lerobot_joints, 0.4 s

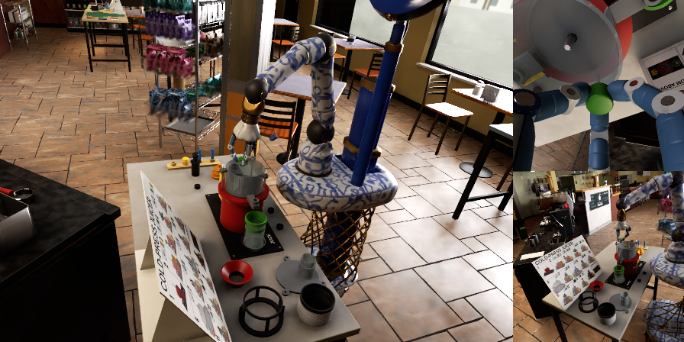R joints 0 6 23 111 -10 61 -3, 433 117 302, 9 -8 -99, 86 51 4, 16, tips 0 -16 145, 15 9 146, -12 8 145. Torso joints 491. Base. Camera 803 1134 878, -34 -80 -50, -94 34 9
{"j1.pos": -0.3, "j2.pos": 6.2, "j3.pos": 22.6, "j4.pos": 110.6, "j5.pos": -9.9, "j6.pos": 60.8, "j7.pos": -2.9, "grip.pos": 11, "thumb_x.pos": 0.0, "thumb_y.pos": -15.8, "thumb_z.pos": 144.6, "index_x.pos": 14.9, "index_y.pos": 9.0, "index_z.pos": 145.7, "middle_x.pos": -11.9, "middle_y.pos": 8.1, "middle_z.pos": 145.2, "t1.pos": 490.7, "forward.pos": 0.0, "left.pos": 0.0, "turn_left.pos": 0.0}

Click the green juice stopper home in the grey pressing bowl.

{"j1.pos": -9.4, "j2.pos": 11.6, "j3.pos": 26.8, "j4.pos": 112.0, "j5.pos": -13.9, "j6.pos": 56.6, "j7.pos": 13.4, "grip.pos": 32, "thumb_x.pos": 0.0, "thumb_y.pos": 22.0, "thumb_z.pos": 113.8, "index_x.pos": -29.3, "index_y.pos": -18.6, "index_z.pos": 92.7, "middle_x.pos": 30.5, "middle_y.pos": -18.3, "middle_z.pos": 93.6, "t1.pos": 490.7, "forward.pos": 0.0, "left.pos": -0.1, "turn_left.pos": 0.0}
